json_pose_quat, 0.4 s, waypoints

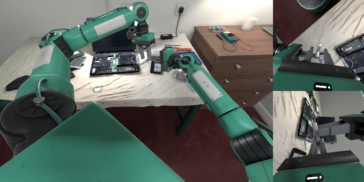R 610 390 172, 0 97 -26, 0 26 97, 11. L 568 398 190, 0 -27 -96, 0 96 -27, 36. Camera 113 55 579, 48 44 -76, 67 -74 0
{"right": {"position": [0.610, 0.390, 0.172], "rotation": [0.000, 0.002, 0.794, 0.608], "gripper": 0.011}, "left": {"position": [0.568, 0.398, 0.190], "rotation": [0.002, -0.002, -0.991, 0.136], "gripper": 0.036}}

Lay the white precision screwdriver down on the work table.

{"right": {"position": [0.609, 0.390, 0.172], "gripper": 0.000}, "left": {"position": [0.568, 0.395, 0.178], "rotation": [0.001, -0.002, -0.991, 0.137]}}
